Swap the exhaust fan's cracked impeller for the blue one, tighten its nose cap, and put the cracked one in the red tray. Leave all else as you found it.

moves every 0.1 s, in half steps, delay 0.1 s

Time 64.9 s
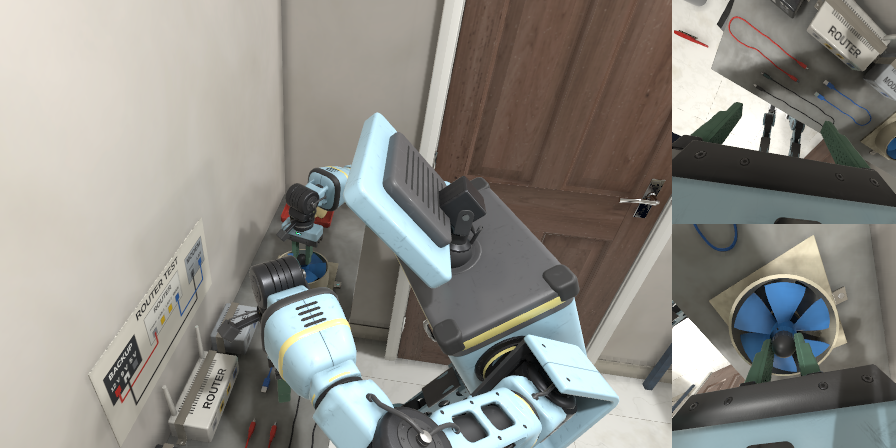C535 R485714507499600500408499539030e541667560 L484673376500600500480500598110e526628313

hold
R500500500500500500500
hold
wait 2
R500500500499492498512
R502498499499454498500
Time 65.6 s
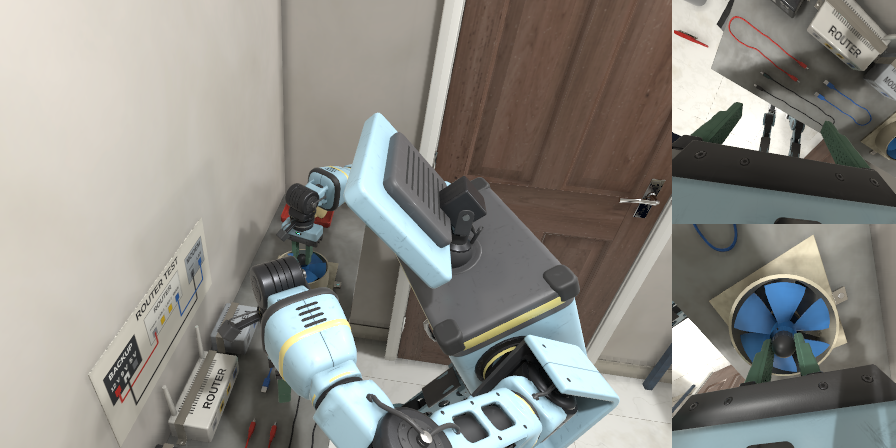C535 R485714507499600500408499539030e541667560 L484673376500600500480500598110e526628313

R504496499500416500500
R504496499498396501500
R500498500498390501500
R500500500500388500500
R500502500500386500500
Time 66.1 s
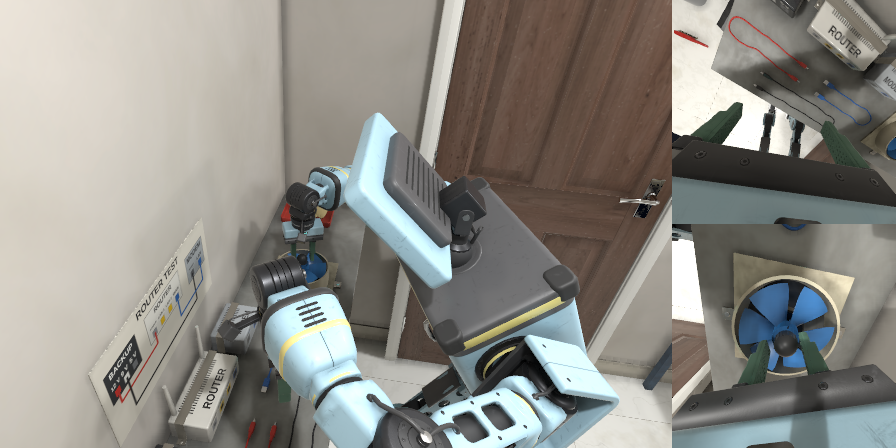C535 R485713507500600499406499465042e542668560 L484673376500600500480500598110e526628313

R500502500500384500500
R500500500498386501500
R500500500498388501500
R500502500500386500500
R500502500500386500500
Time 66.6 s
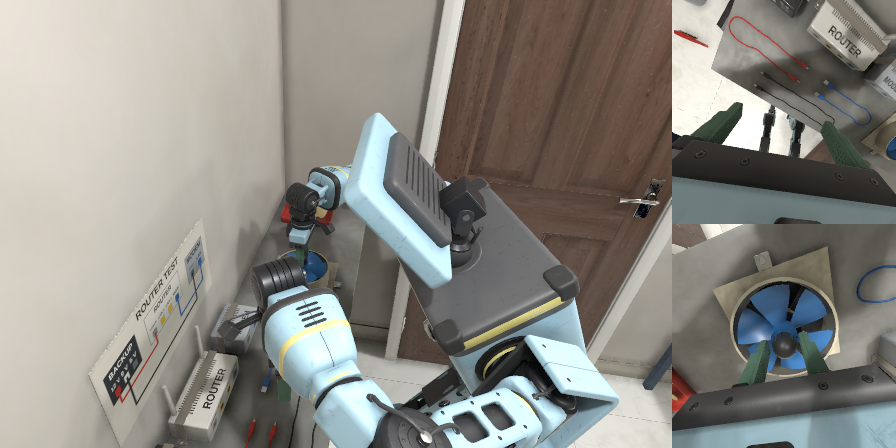C535 R485714507500600499488499401042e542667560 L484673376500600500480500598110e526628313

R500500500498386501500
R500500500498388501500
R500502500500386500500
R500502500500386500500
R500500500498386501500
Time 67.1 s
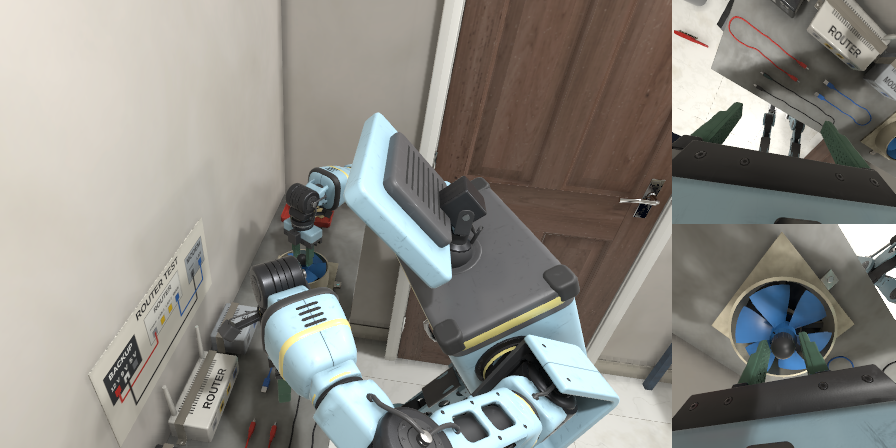C535 R485714507500600500582500443042e541666560 L484673376500600500480500598110e526628313

R500500500498386501500
R500500500500386500500
R500500500500386500500
R500500500498386501500
R500502500498386501500
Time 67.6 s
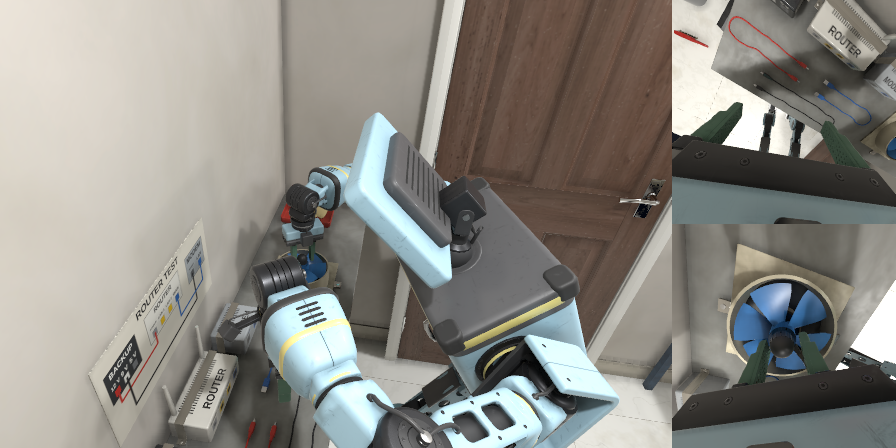C535 R485714507500600500588500548042e541666560 L484673376500600500480500598110e526628313

R500502500500386500500
R500500500500386500500
R500500500500386500500
R500502500500388500500
R500502500500394500478
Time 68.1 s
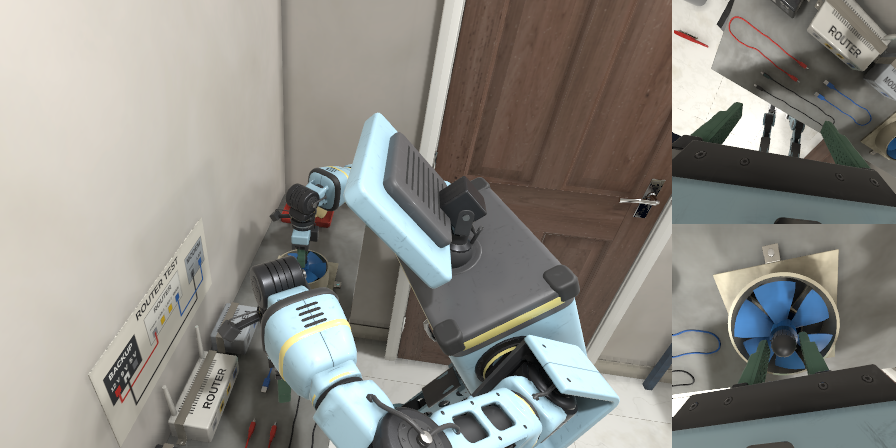C535 R485714507500600500498500600042e542666560 L484673376500600500480500598110e526628313

R500500500500464500500
R500500500500554500500
R501500497500604500500
R501500497500616500500
R500500500500616500500
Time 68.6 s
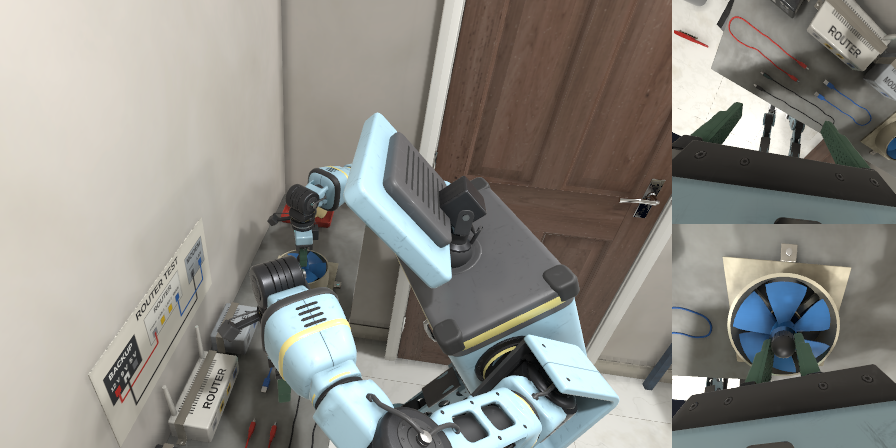C535 R485715507500600500496500600029e541666560 L484673376500600500480500598110e526628313

R500500500500614500500
R500500500500614500500
R501500502502614499500
R503500501501614497500
R503500501501614497500
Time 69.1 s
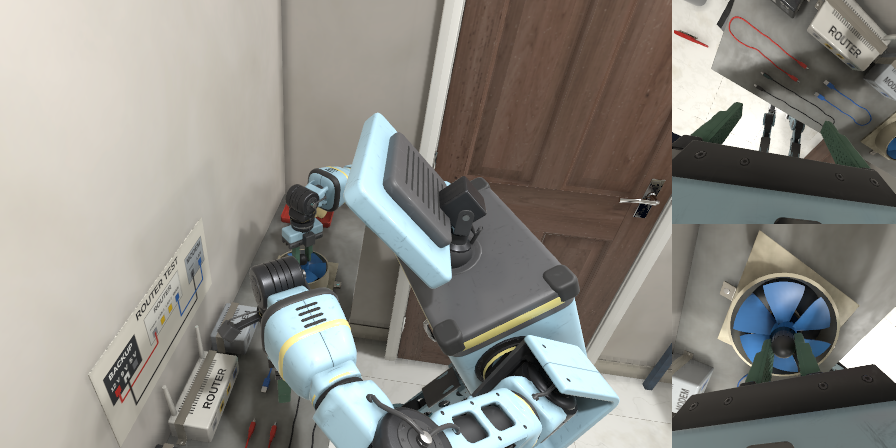C535 R485715507499600500587501549029e541666560 L484673376500600500480500598110e526628313

R503500503501614497500
R503500503501614497500
R505500502501614497500
R505500502501614497500
R505500502501614497500
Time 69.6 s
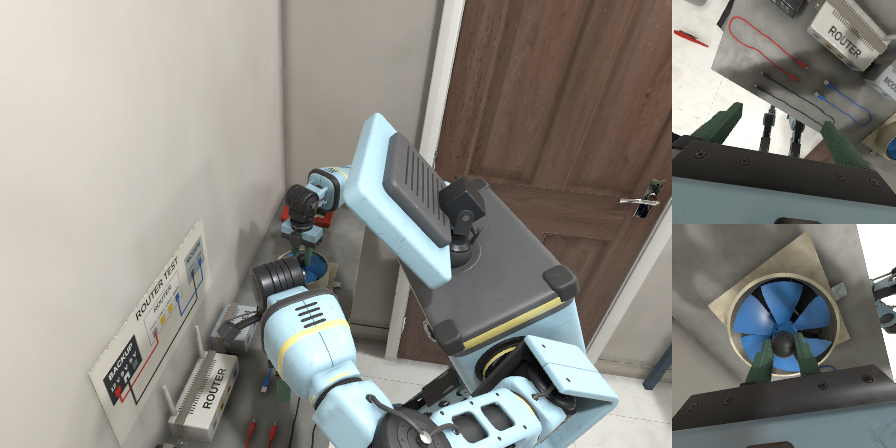C535 R485715507499600499584501445029e541667560 L484673376500600500480500598110e526628313

R507500502501614497500
R507500502501614497500
R506500500501614496500
R508500499499614496500
R508500499499614498500e502506499
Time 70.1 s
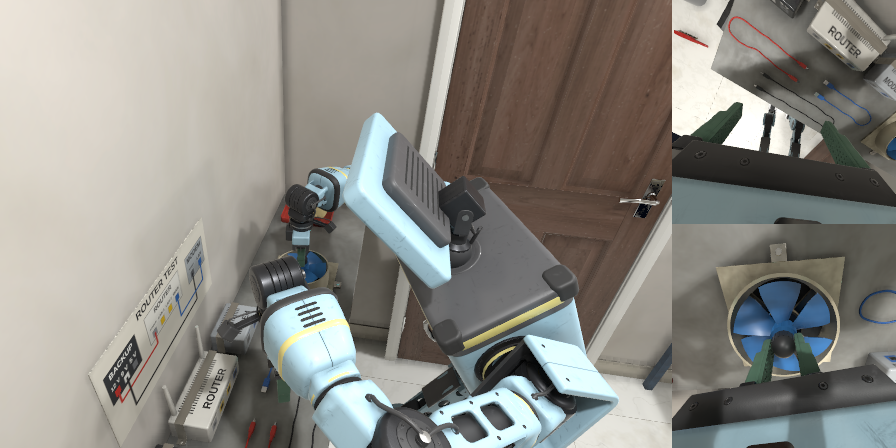C535 R484715507499600500490500401029e541666560 L484673376500600500480500598110e526628313

R508500499501612497500e500496500
R508500497499612498500
R508500497499614498500
R508500497499614498500
R505500496499614498500e498488501
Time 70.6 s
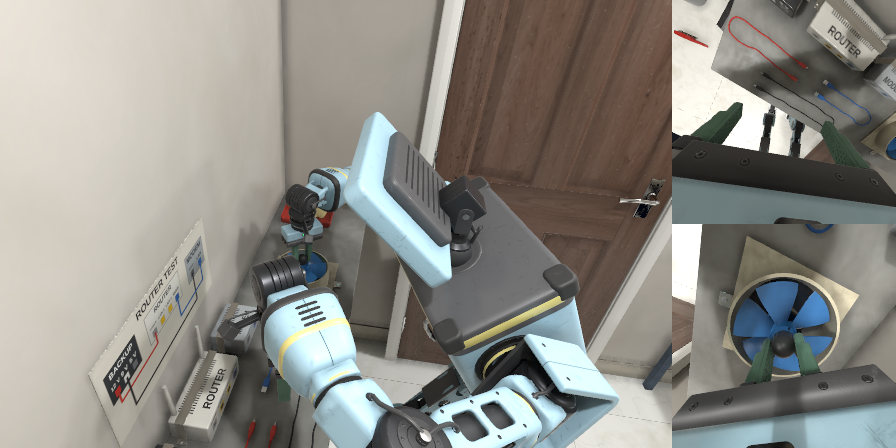C535 R485715508499600500407499463029e542669560 L484673376500600500480500598110e526628313

R505500496499610496500
R505500496499574498500
R503500497499530498500
hold
hold
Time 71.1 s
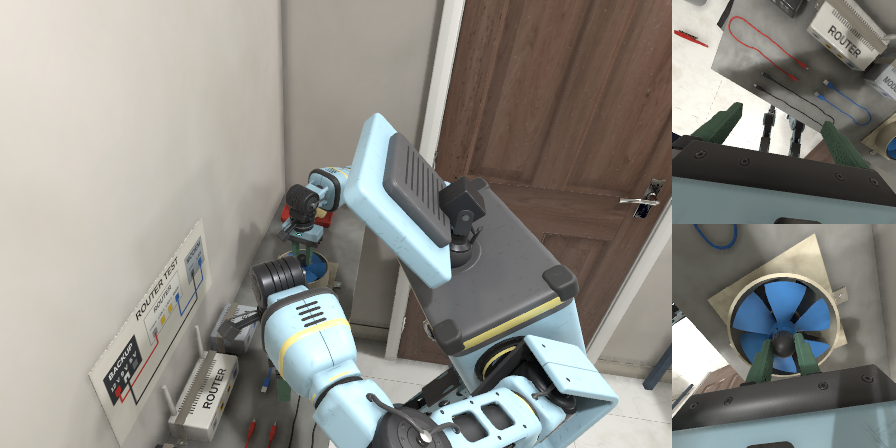C535 R485715508499600500408499539029e542668560 L484673376500600500480500598110e526628313

R500500500500500500500
hold
hold
hold
R499500498499492498513
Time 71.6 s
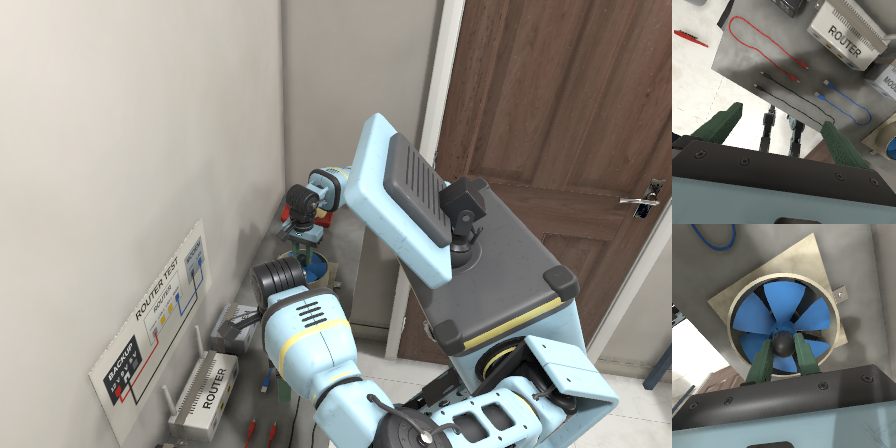C535 R485715508499600500408499539029e542668560 L484673376500600500480500598110e526628313

R501500497499458498500
R503500497499422498500
R501500497497402499500
R500498500498394501500
R500500500498388501500
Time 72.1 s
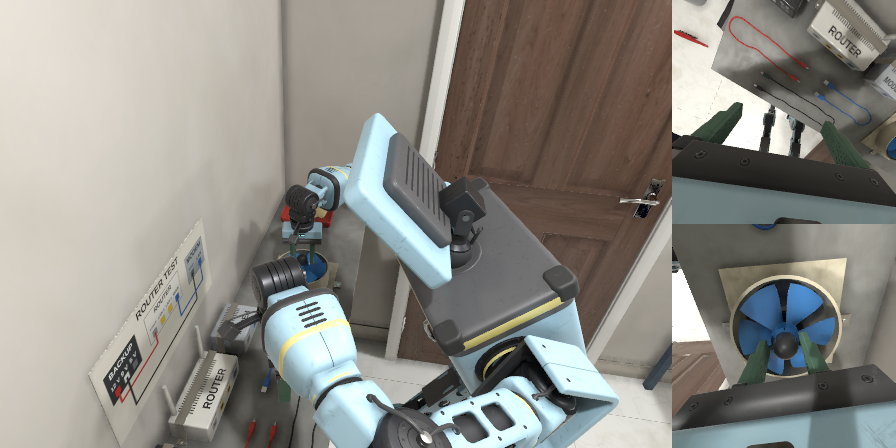C535 R485715507500600500400500499042e541666560 L484673376500600500480500598110e526628313

R500502500500386500500
R500500500500386500500
R500498500498386501500
R500500500498384501500
R500502500498386501500
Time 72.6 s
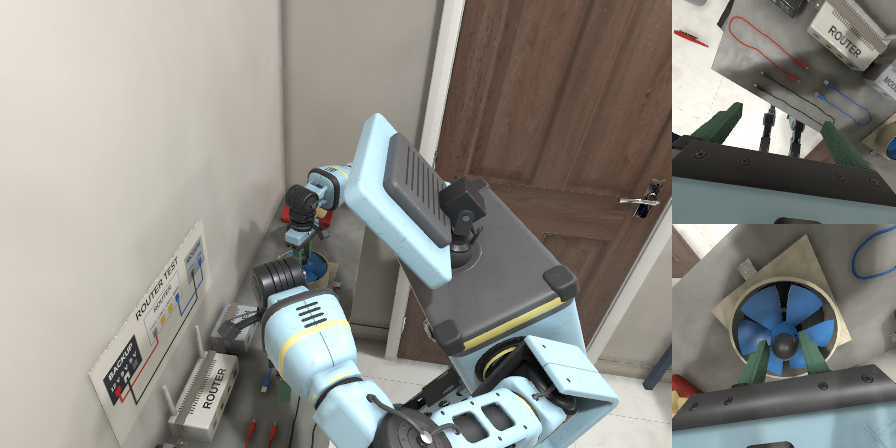C535 R485715507500600500463500407042e541666560 L484673376500600500480500598110e526628313

R500500500498386501500
R500500500498386501500
R500500500500386500500
R500500500500388500500
R500500500498386501500
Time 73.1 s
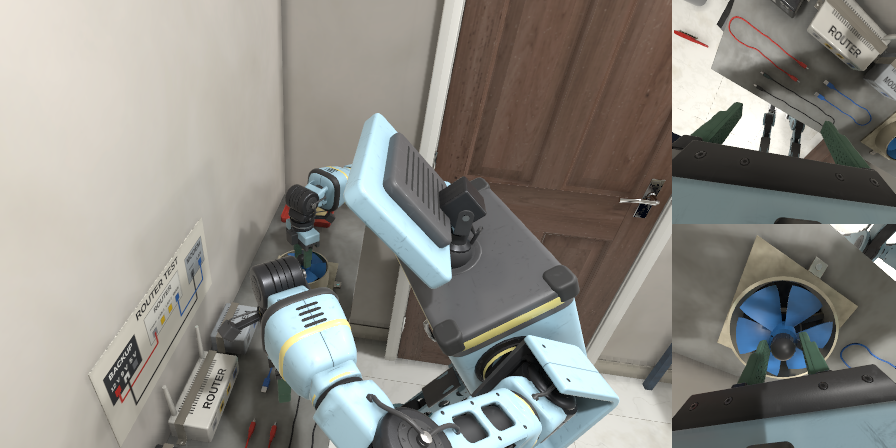C535 R485715507500600500565500424042e541665560 L484673376500600500480500598110e526628313

R500500500498386501500
R500500500498388501500
R500500500498386501500
R500500500500386500500
R500500500500386500500
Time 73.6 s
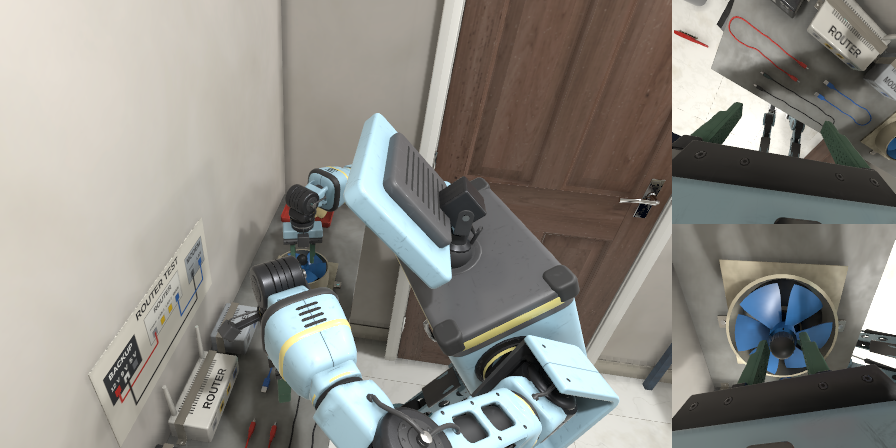C535 R485715507500600499597500523042e542667560 L484673376500600500480500598110e526628313

R500500500498386501500
R500500500498386501500
R500500500500388500500
R500500500500386500500
R500500500498386501500
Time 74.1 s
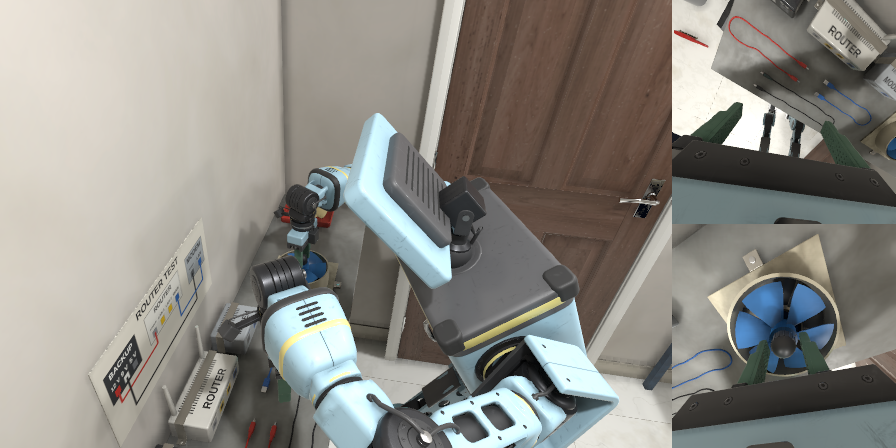C535 R485715507500600500524500597042e541665560 L484673376500600500480500598110e526628313

R500500500498388501478
R500500500500446500500
R500500500502540499500
R501500497500598500500
R502500499500614500500
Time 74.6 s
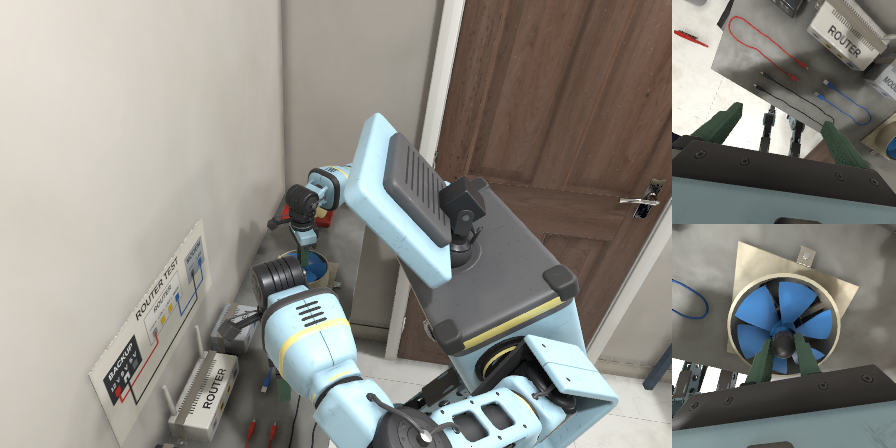C535 R485715507500600500471500596029e541665560 L484673376500600500480500598110e526628313

R502500499502616499500
R500500500502614499500
R500500500502616499500
R501500502502614499500
R503500501501614497500e497492499
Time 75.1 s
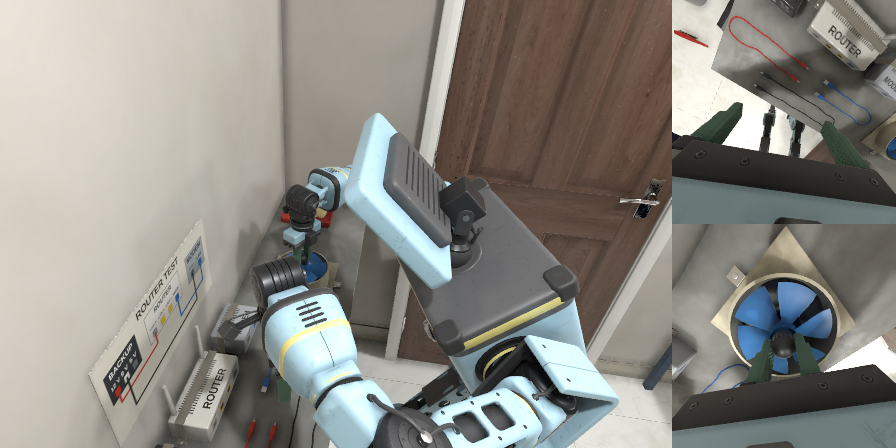C535 R485715507499600499572501570029e541667560 L484673376500600500480500598110e526628313

R503500501501614497500
R503500503501614497500
R503500503501614497500
R503500503501614497500
R505500502501614497500
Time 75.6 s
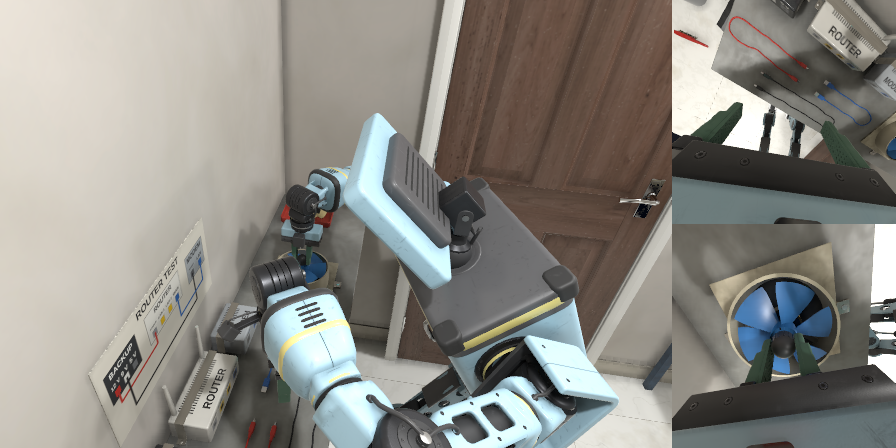C535 R485715507499600499595501469029e542668560 L484673376500600500480500598110e526628313

R505500502501614496500
R505500502501614496500
R507500502501614497500
R506500500499614498500
R506500500499616498500e500494500
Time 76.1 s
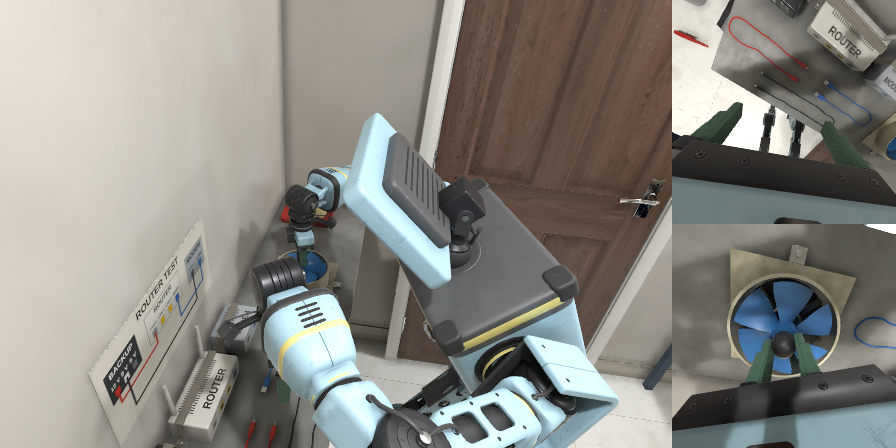C535 R484715507499600500517500401029e541667560 L484673376500600500480500598110e526628313

R506500500499614498500
R506500500499614498500
R506500500499614498500
R506500498499612498500
R506500498499614498500
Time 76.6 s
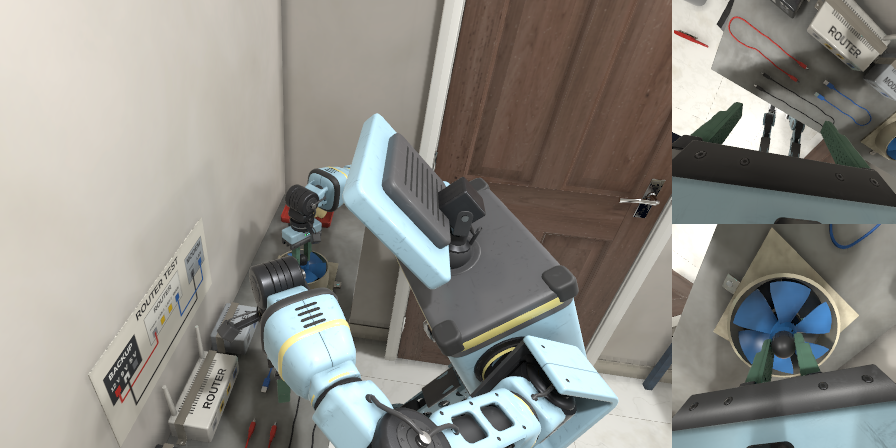C535 R485715507499600500420499440029e542667560 L484673376500600500480500598110e526628313

R506500498499614498500
R504500499499612498500
R504500499499582498500
R504500499499538498500
hold
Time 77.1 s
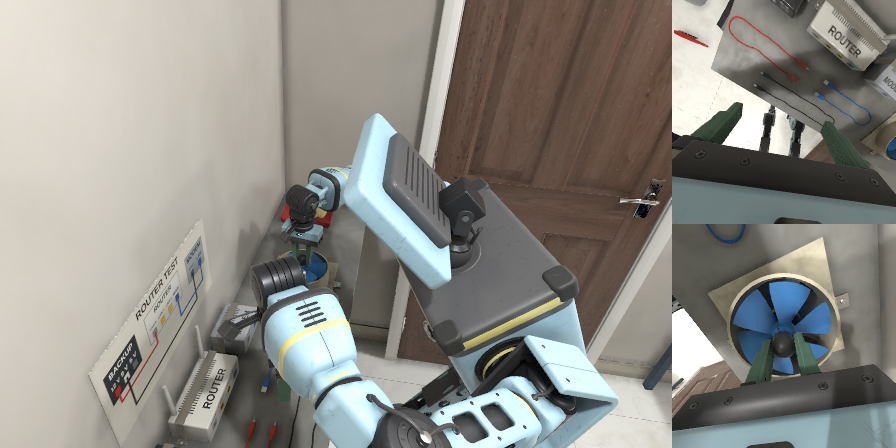C535 R485715507499600500406499535029e542667560 L484673376500600500480500598110e526628313

hold
R503500497499450498513
R503500497499402498500
R504500499497386499500
R500498500497384499500
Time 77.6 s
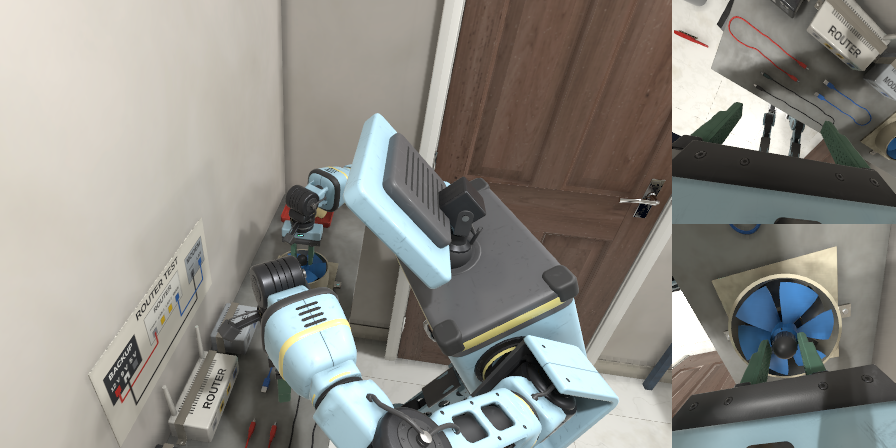C535 R485715507500600500401500515038e541666560 L484673376500600500480500598110e526628313

R498500501500386500500
R498500501500386500500
R500500500498386501500
R500500500498388501500
R502502499498386501500
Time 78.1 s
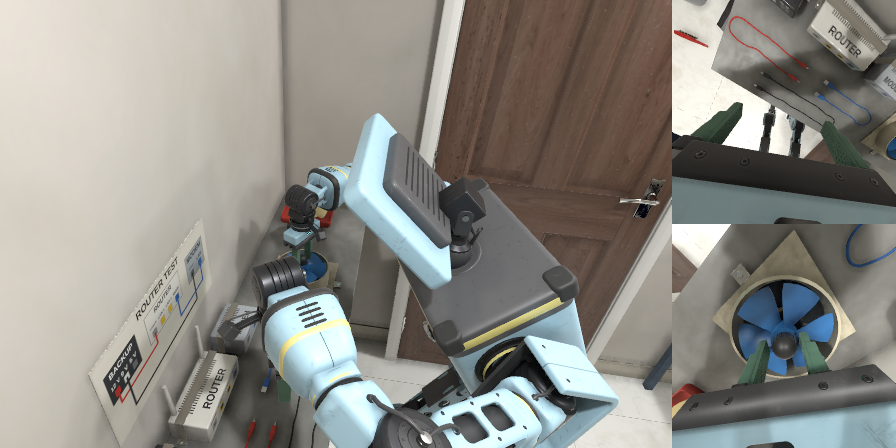C535 R485715507500600500451500413042e541666560 L484673376500600500480500598110e526628313

R500500500498386501500
R500500500500388500500
R500500500500386500500
R500498500498386501500
R500500500498386501500
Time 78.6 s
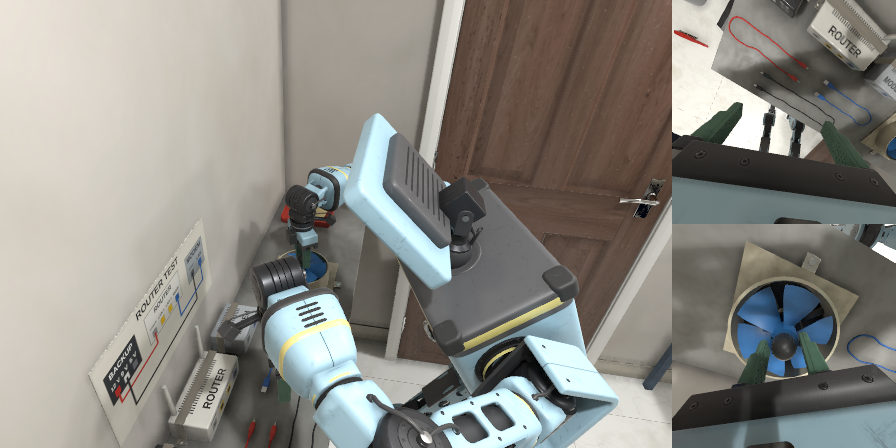C535 R485715507500600500555500416042e541665560 L484673376500600500480500598110e526628313

R500500500498386501500
R500500500498386501500
R500500500498388501500
R500500500500386500500
R500500500500386500500
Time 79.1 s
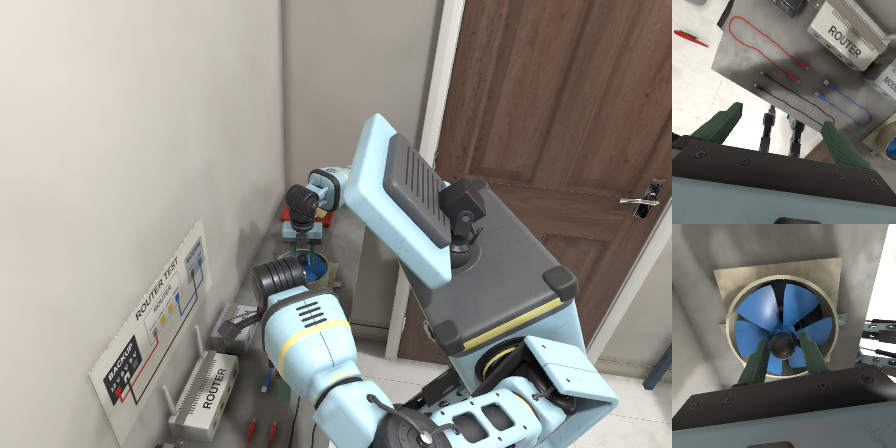C535 R485715507500600499599500510042e542668560 L484673376500600500480500598110e526628313

R500500500498386501500
R500500500498386501500
R500500500500386500500
R500500500500386500500
R500500500498388501500
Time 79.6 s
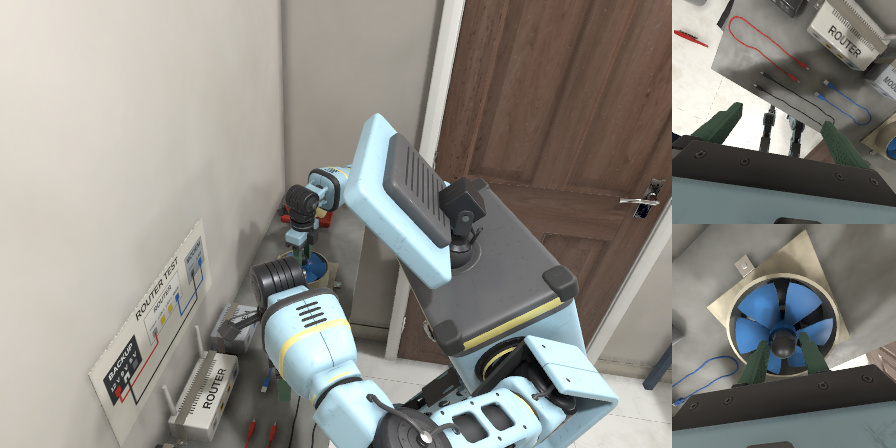C535 R485715507500600500536500593042e541666560 L484673376500600500480500598110e526628313

R500500500498386501500
R500500500500400500478
R500500500500482500500
R500500500500570500500
R502502499500608500500
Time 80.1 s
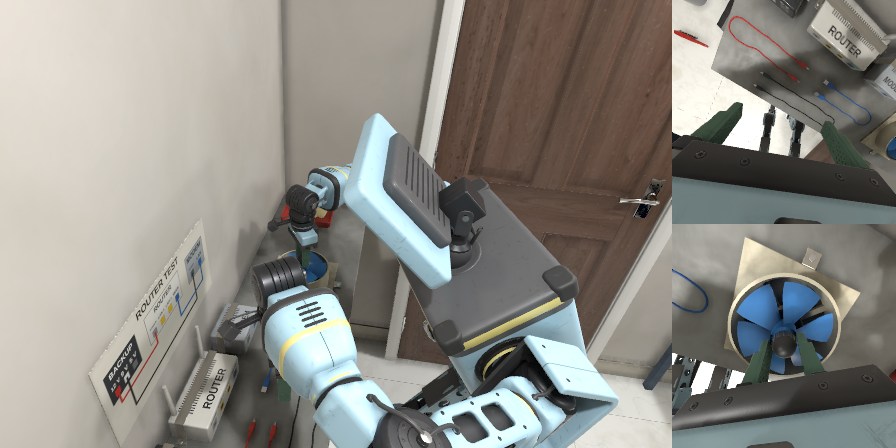C535 R485715507500600500461500592030e541666560 L484673376500600500480500598110e526628313

R502502499502614499500
R502502499502616499500
R502502499502614499500
R503502501501614497500
R503502501501614497500
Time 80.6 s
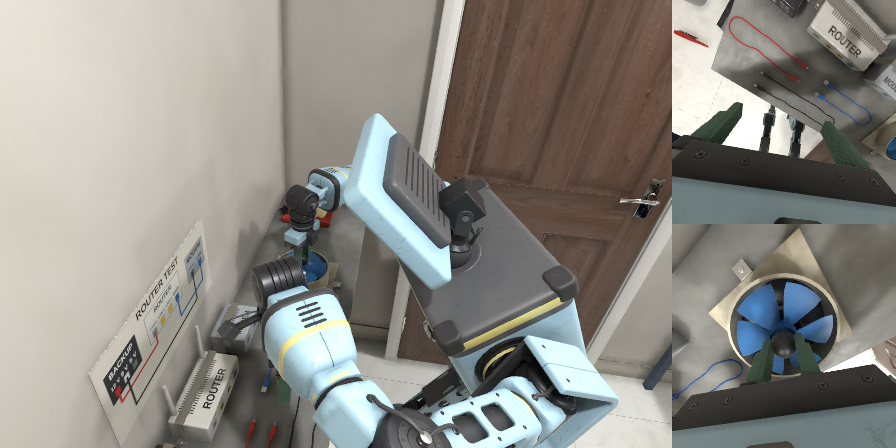C535 R485715507499600500562501579030e541667560 L484673376500600500480500598110e526628313

R503502501501612497500
R503502501501614497500e497494499
R503502503501616497500e500494500
R503502503501614497500
R503502503501614497500
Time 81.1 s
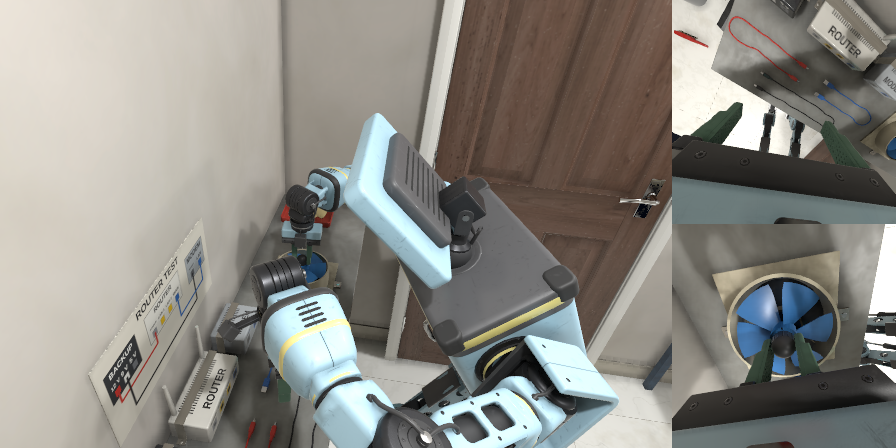C535 R485715507499600499598501481030e541667560 L484673376500600500480500598110e526628313

R505502502501614497500
R505502502501614497500
R505502502501614497500
R504502501501614497500
R504500501501614496500
